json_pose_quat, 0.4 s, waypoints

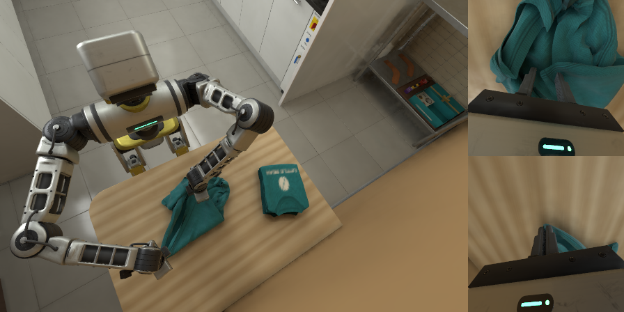R 488 -144 858, -1 0 -100, -98 -18 1, 3. L 329 80 822, 0 0 -100, 99 -12 0, 38. Base. Camera 558 -15 1768, -30 30 -91, 49 87 12
{"right": {"position": [0.488, -0.144, 0.858], "rotation": [0.003, 0.768, -0.640, -0.002], "gripper": 0.003}, "left": {"position": [0.329, 0.080, 0.822], "rotation": [0.002, -0.747, -0.665, -0.001], "gripper": 0.038}, "base": [0.000, 0.000, 0.000]}

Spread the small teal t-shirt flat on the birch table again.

{"right": {"position": [0.489, -0.144, 0.858], "gripper": 0.005}, "left": {"position": [0.329, 0.081, 0.819], "rotation": [0.002, -0.750, -0.662, -0.001], "gripper": 0.035}}
